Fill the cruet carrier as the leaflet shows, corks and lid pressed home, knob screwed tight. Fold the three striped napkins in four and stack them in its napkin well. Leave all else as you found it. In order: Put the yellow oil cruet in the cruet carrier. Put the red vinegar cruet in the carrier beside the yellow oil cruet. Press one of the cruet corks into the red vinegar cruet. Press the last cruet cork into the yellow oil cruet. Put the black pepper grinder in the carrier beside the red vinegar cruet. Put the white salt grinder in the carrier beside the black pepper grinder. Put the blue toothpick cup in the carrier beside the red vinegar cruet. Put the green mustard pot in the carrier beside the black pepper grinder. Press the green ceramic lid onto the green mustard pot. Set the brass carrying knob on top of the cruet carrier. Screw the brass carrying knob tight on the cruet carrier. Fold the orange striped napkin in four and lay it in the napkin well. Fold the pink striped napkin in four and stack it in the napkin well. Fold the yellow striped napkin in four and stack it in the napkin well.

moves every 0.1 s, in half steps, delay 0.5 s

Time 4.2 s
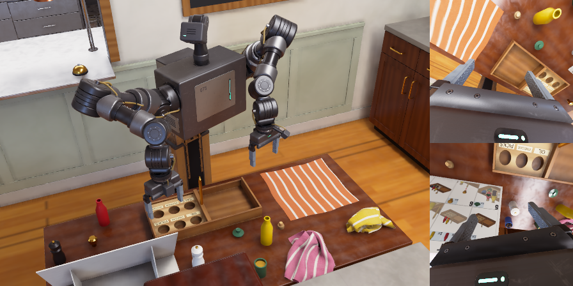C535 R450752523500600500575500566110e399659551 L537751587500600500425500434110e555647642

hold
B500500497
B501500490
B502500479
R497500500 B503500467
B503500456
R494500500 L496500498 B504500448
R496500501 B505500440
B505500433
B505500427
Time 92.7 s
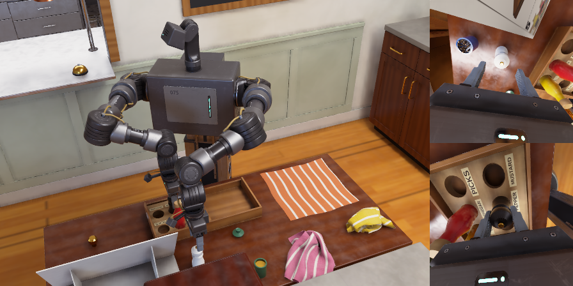C535 R448796577500600500467500594039e394700572 L474781512500600500463500593066e520693550

hold
R500500500500500500515 L500506500
L500514500
L500528500
L500538500
L500548500
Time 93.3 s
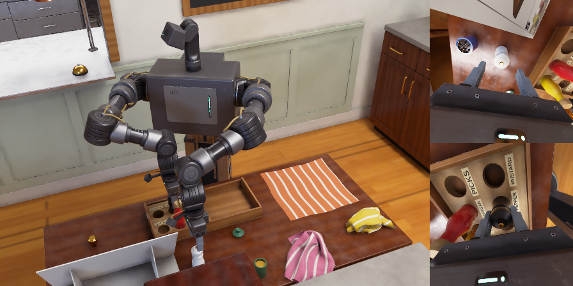C535 R448796577500600500467500594039e394700572 L474781512500600500463500593066e520693550

L499550498
L500550500
L500546500
L500534500
L500522500
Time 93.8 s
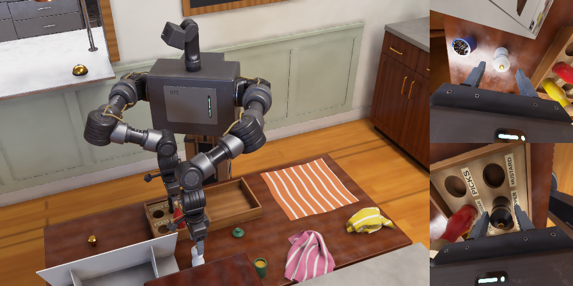C535 R448796577500600500467500594054e394700572 L474788512500600500463500593066e519698549

L500512500
hold
hold
L500498500
hold
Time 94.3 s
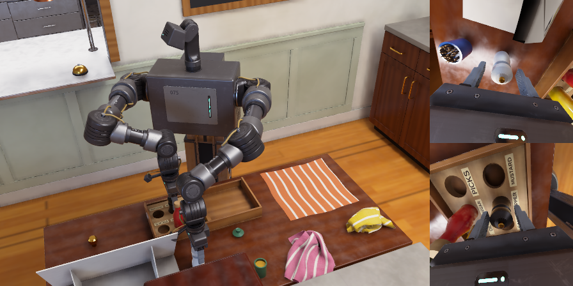C535 R448796577500600500467500594054e394700572 L474797512500600500463500593066e518705549

hold
L500500500500500500496
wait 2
L500500500500500500496
hold
L500498500500500500496
hold
L500498500500500500496
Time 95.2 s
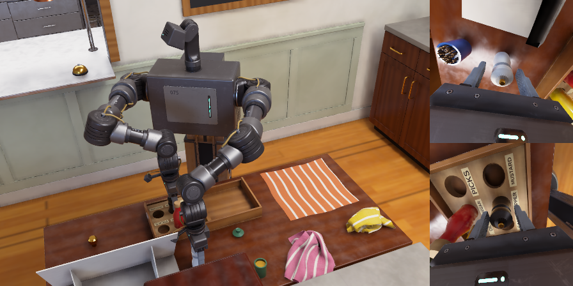C535 R448796577500600500467500594054e394700572 L474798511500600500463500593062e518705549

hold
L501500502500500500496
hold
L500500500500500500496
hold
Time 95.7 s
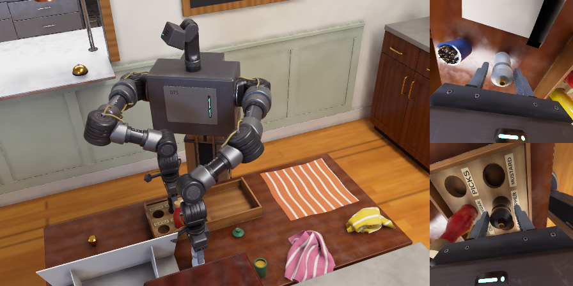C535 R448796577500600500467500594054e394700572 L474798511500600500463500593050e518705549

L500500500500500500496
hold
L500500500500500500496
hold
L500500500500500500496
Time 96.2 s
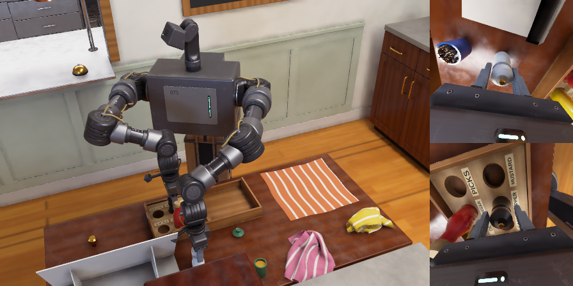C535 R448796577500600500467500594054e394700572 L474798511500600500463500593042e518705549

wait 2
R501490502 L501490502
R501476502 L501476502
R500454500 L501450502
R498436501 L501432502
R494430500500498500500 L501418502e505442506
R483434496501496502500 L500416506e505436509
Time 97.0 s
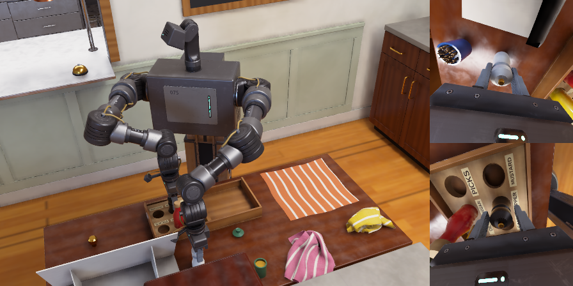C535 R448796577500600500467500594054e394699572 L474798512500600500463500593039e518705549

R466452487501492502500 L499416514500502500500e506432510
R449472480500488500500 L495424525e510434512
R434488475500484500500 L491432542502504499500e514438514
R427494473500482500500 L486436551502506499500e511438517
R423498471500482500500 L485438560500506500500e511436519
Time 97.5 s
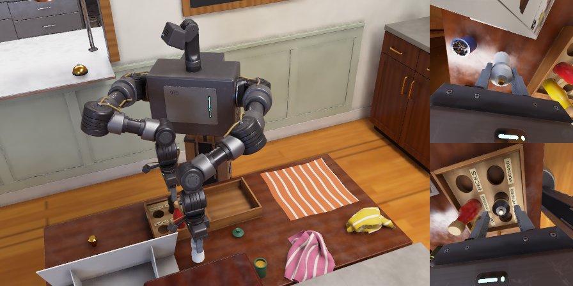C535 R447782577500600500466500594054e391689574 L475782512499600500463500593039e520694549

R423498471500482500500 L485438560500506500500e512440521
R423498471500482500500 L485444563500506500500e513452518
R424496470498482501500 L483452564e509460516
R424498470498480501500 L481468571502504499500e503458519
R426498471498480501500 L478482576503504500500e497464518
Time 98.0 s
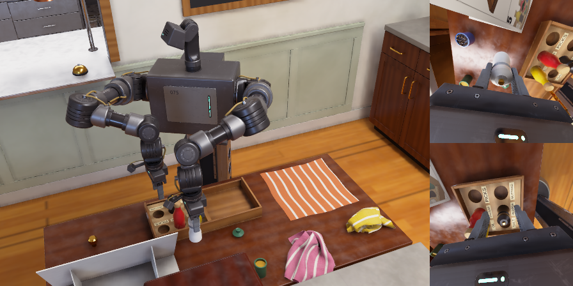C535 R432778571500600500454500589054e376685579 L472766521500600500467500594039e523679553

R429500471500478500500 L478492582e495474512
R434500472501476502500 L477496585500504500500
R445502473501470502500 L478498582500504500500
R455504472498466501500 L479500583
R460506471498464501500 L481500582501502502500
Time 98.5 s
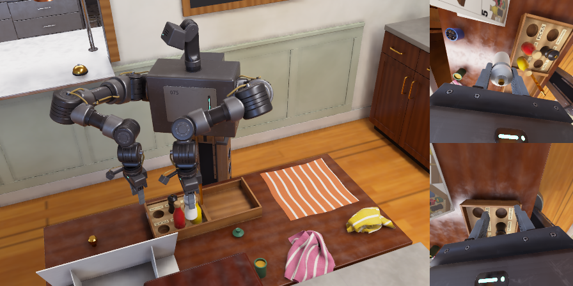C535 R413778564500600500440500580054e361685585 L469756538500600500470500596039e525668557

R460506471500462500500 L484500587501504502500
R458506472500462500500 L489500586e482490510
R458506472500462500500 L494500586502502499500
R461504473498462501500e491496508 L496502582502502499500
R461504473500462500500e494496505 L497506574
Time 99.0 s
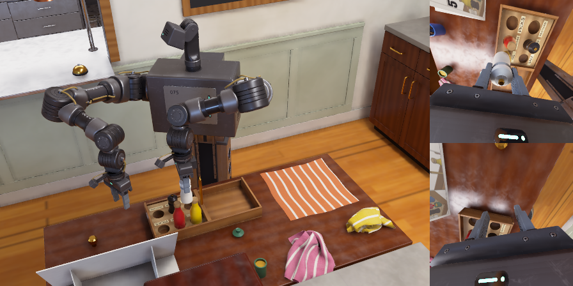C535 R400778558500600500422500563054e354685590 L464755558500600499473501596039e522666559

R461506473500462500500e494496505 L500520555
R458506472500462500500e494498505 L501534536
R460506471498462501500 L504546517
R460506471498462501500 L505552509
R460506474500462500500 L505554503
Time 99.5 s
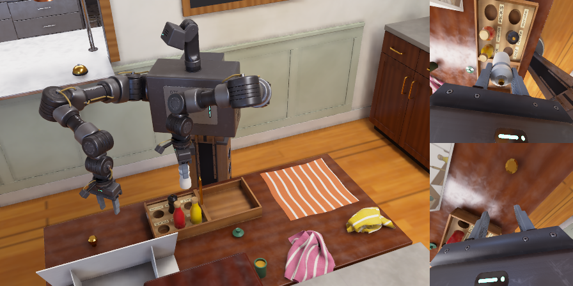C535 R390780551500600500407500536054e352685591 L462756577500600500475500597039e517664561

R461506473500462500500 L503554503
R462512474500462500500 L501556502
R469522479500462500500e495524497 L500554500
R478538487500464500500e493534495 L500552500
R488548492500466500500 L500548500
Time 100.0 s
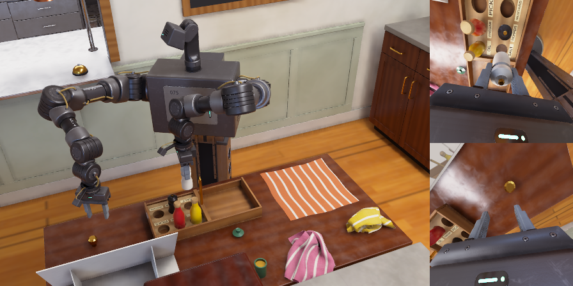C535 R380781545499600500400499505054e351685592 L463767583500600500475500597039e513671558

R495546497500474500500 L500538500
R500532500500482500500e495528497 L500526500
R501516502e494518500
R501506502
hold
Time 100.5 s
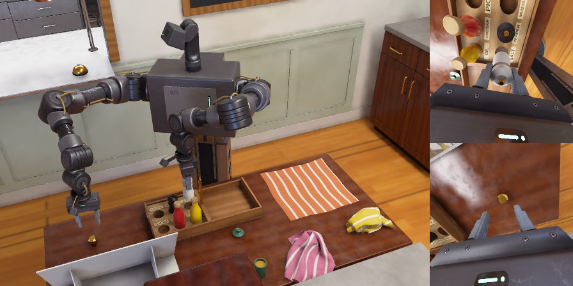C535 R374788540500600500403500474054e351691591 L463780583500600500475500597039e509682555

hold
hold
L500500500
hold
L500504500
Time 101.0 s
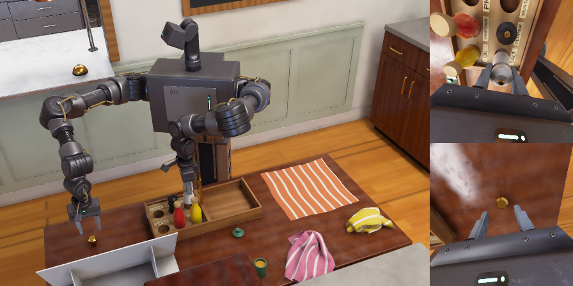C535 R374793540500600500406500467054e351694590 L463783583500600500475500597039e508685554

L501506502
L501510502
L501510502
L500512500
L498510501
L498512501
L500510500
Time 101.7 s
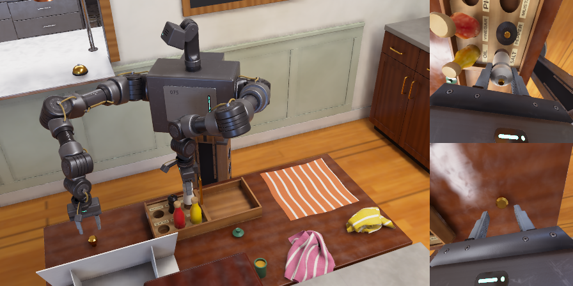C535 R374792540500600500406500467054e351694590 L463784583500600500475500597039e508686554

L501512502
L501512502
L501512502
L500510500
L500510500
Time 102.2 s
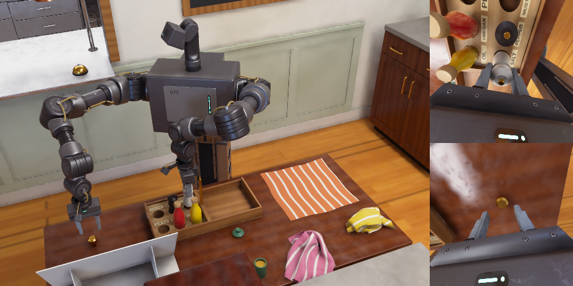C535 R374792540500600500406500467054e351694590 L463787583500600500475500597039e507688554

L500510500
L500512500e496504501
L500512500
L500512500
L500510500
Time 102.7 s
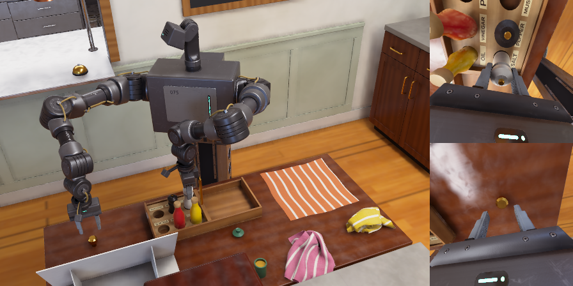C535 R374792540500600500406500467054e351694590 L463790583500600500475500597039e507691553

L500510500
L500510500
L500512500
L501512502
L501510502
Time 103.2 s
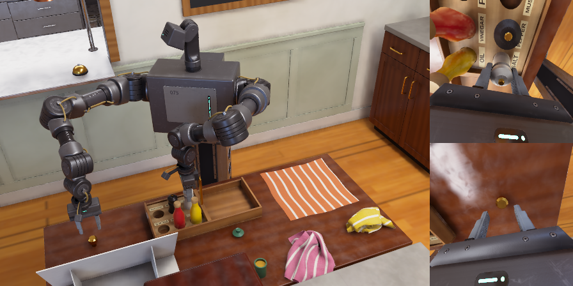C535 R374792540500600500406500467054e350695590 L463793583500600500475500597039e506693553

L501508502
L500500500
hold
hold
hold
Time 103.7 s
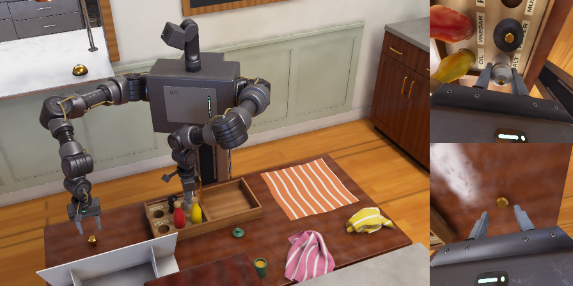C535 R374792540500600500406500467054e350695590 L463796583500600500475500597039e505695553

hold
hold
L500500500500500500515
hold
hold
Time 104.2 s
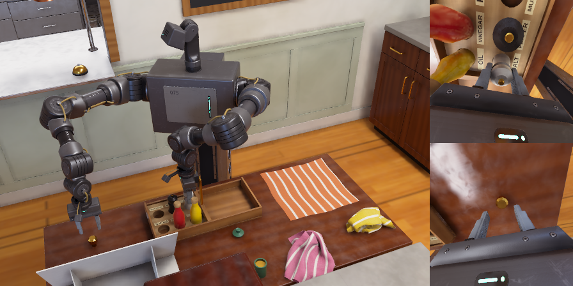C535 R374792540500600500406500467054e350695590 L463796583500600500475500597039e505695553

hold
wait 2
L501486502500500500506
L500470500
L500446500
L500426500
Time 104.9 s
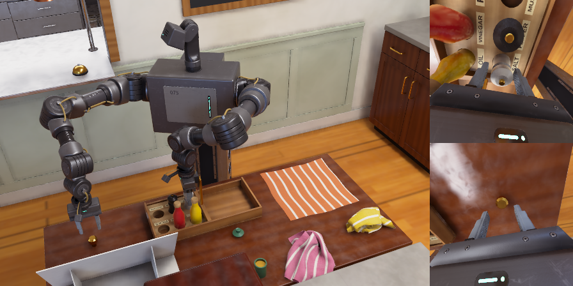C535 R374792540500600500406500467054e350695590 L463796583500600500475500597054e505695553

L502410499
L499406496
L496412483e527426519
L491420465
L489432444
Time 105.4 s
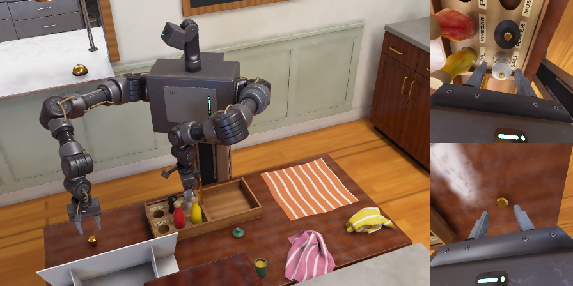C535 R374793540500600500406500467054e350695590 L463787583500600500475500597060e507688554

L490446430498500501500
L502464419498500504500
L516480413498500507500
L529494410498500507500
L536502409496500508500e562508489
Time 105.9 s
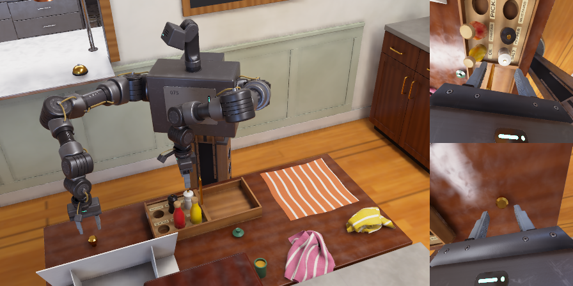C535 R374792540500600500406500467054e351695590 L461767577500600500475500597060e514672557

L539506409496500508500e560510491
L537506408496500511500e559512492
L537508408496500511500
L537508408496500508500
L533512409497500505500
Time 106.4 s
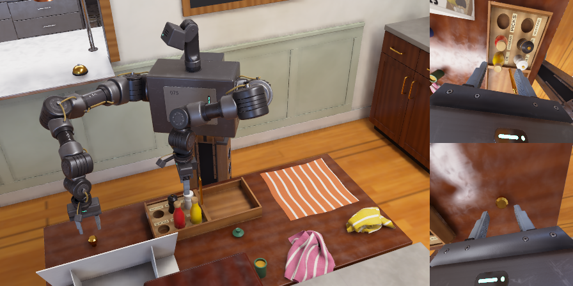C535 R374792540500600500406500467054e350695590 L465762556495600499475500597060e526671556

L530516409497500505500
L523522410
L523526410
L520528409e474524491
L522530408e465526490
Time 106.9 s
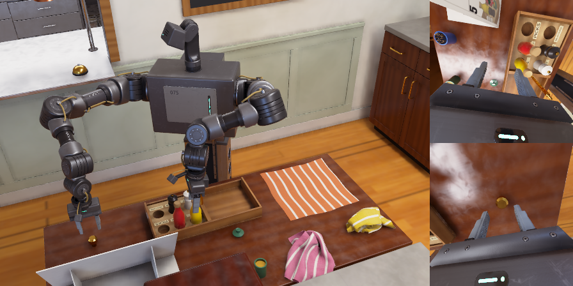C535 R374792540500600500406500467054e350695590 L473764534488599497475500597060e538675554

L520528407
L520530409
L519532411
L514540417
L509552430
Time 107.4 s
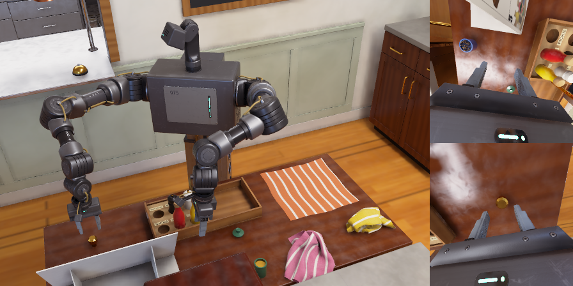C535 R374792540500600500406500467054e350695590 L478770512486599497475500597060e535682551

L500560445
L496552461
L495538475
L497520490
hold
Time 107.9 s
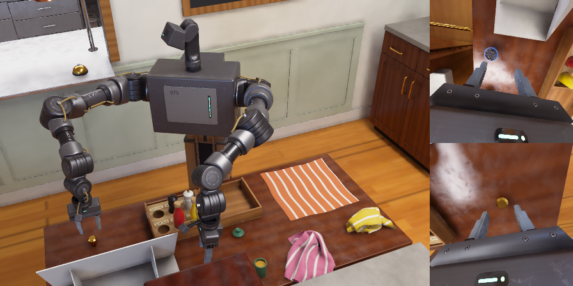C535 R374792540500600500406500467054e350695590 L482779492486599497475500597060e521694549

hold
hold
hold
L500506500
L500512500
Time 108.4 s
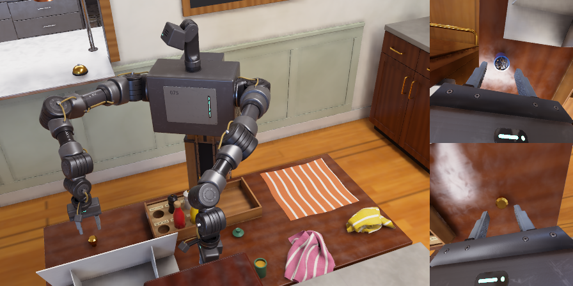C535 R374792540500600500406500467054e350695590 L482787486486599496475500597060e513704550

L500526500
L498534501
L498544501
L498544501
L500544500502500499500
L500540500
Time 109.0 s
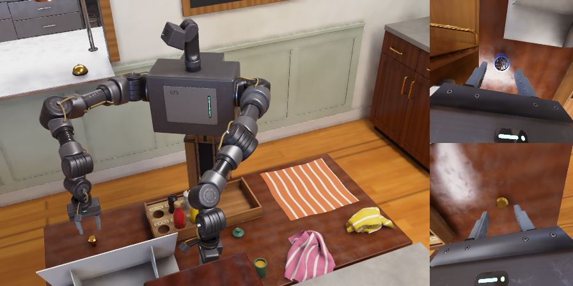C535 R374792540500600500406500467054e350695590 L482789486486599496475500597060e512706550

L500532503
L498522501
hold
hold
hold
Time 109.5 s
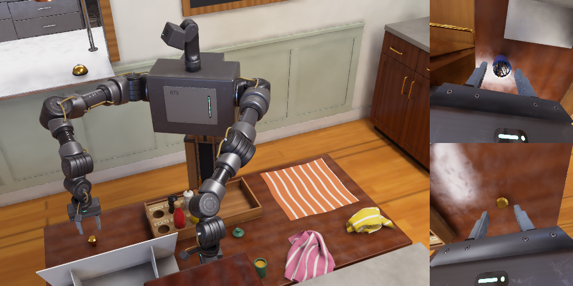C535 R374792540500600500406500467054e350695590 L481799486487599497475500597060e509715551

L500500500500500500497
hold
hold
L501500502500500500497
hold
L503498500500500500497
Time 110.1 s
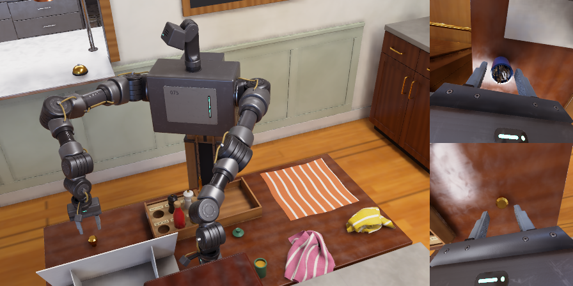C535 R374792540500600500406500467054e350695590 L481803486487599497475500597060e508718551

hold
L500500500500500500497
hold
L500500500500500500497
hold
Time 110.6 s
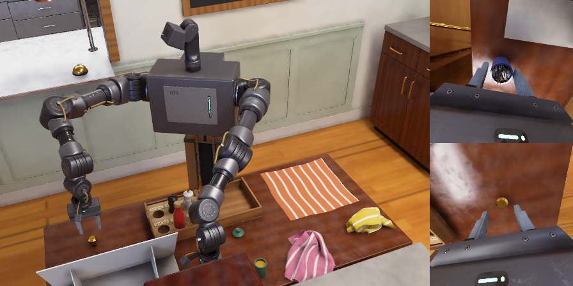C535 R374792540500600500406500467054e350695590 L481803486487599497475500597051e508717551

L500500500500500500497
hold
L500500500500500500497
hold
L500500500500500500497
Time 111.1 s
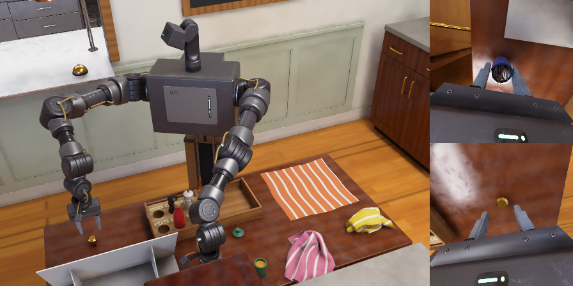C535 R374792540500600500406500467054e350695590 L481803486487599497475500597045e508718551

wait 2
L501490502
L503476503
L504452505
L505434506
L505420509
L505420512
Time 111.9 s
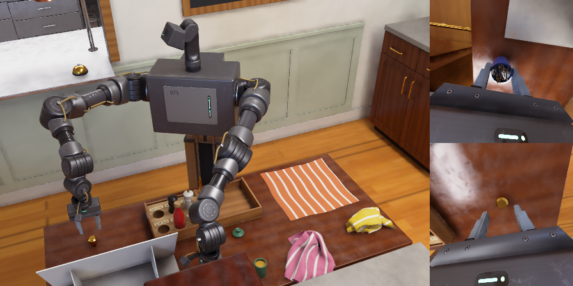C535 R374792540500600500406500467054e350695590 L481802486487599497475500597043e508717551

L499434524500498500500
L491452539
L481472555500496500500
L473484567
L470492576501496502500
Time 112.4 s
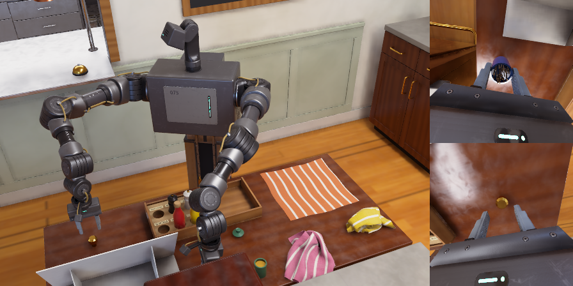C535 R374792540500600500406500467054e350695590 L482788488487599497475500597043e515704549

L467496578501496502500
L467496578501494502500
L467496578
L468496580502496499500
L467498578502496499500e501492502
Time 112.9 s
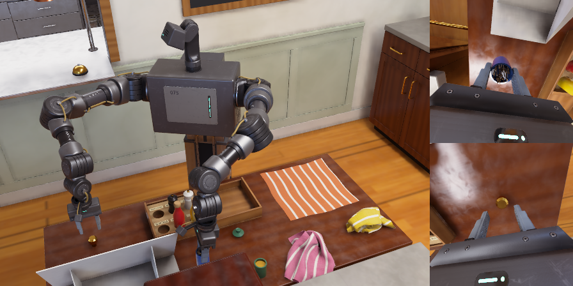C535 R374792540500600500406500467054e351695590 L478781501487599496473500596043e527694549

L461498572500496500500e491490502
L455498564500496500500
L442498555
L433500544
L426500537
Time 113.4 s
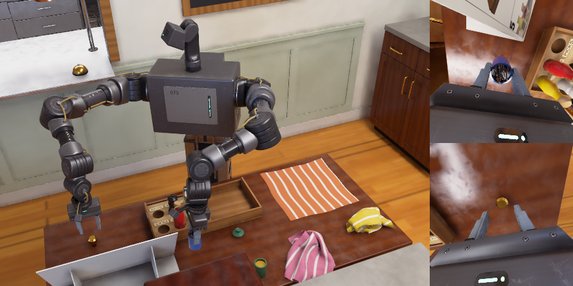C535 R374792540500600500406500467054e350695590 L470780520487599496469500595043e532693549

L423500534
L427498538
L437500546
L449498557e458500509
L459502566e464496510
